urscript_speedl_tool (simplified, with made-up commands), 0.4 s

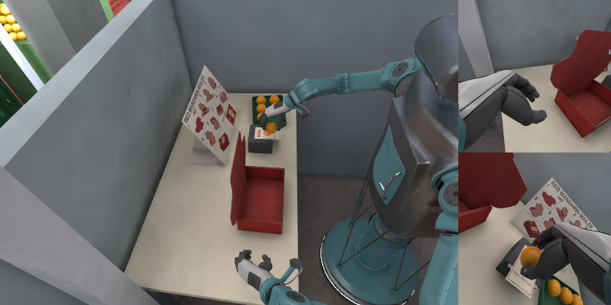R 102 813 866, -12 99 2, -98 -12 13, 44, tips 15 16 124, 21 74 125, 4 75 125. L 1 788 302, 17 71 69, 97 0 -24, 31, tips 15 -24 124, 21 -70 125, 5 -70 125. Base. Camera 952, -7 74 67, 100 10 0

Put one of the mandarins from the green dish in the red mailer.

right: speedl(in_tool([0.284, 0.043, -0.001, -0.10, 0.10, -0.70]), a=5)
right: rq_move(178)
right: set_thumb([0.000, 0.000, 0.000])
right: set_index([0.000, 0.000, 0.000])
right: set_middle([0.000, 0.000, 0.000])
left: speedl(in_tool([0.000, 0.000, 0.000, 0.00, 0.00, 0.00]), a=5)
left: rq_move(173)
left: set_thumb([0.000, 0.000, 0.000])
left: set_index([0.000, 0.000, 0.000])
left: set_middle([0.000, 0.000, 0.000])
set_base([0.000, 0.000, 0.000])
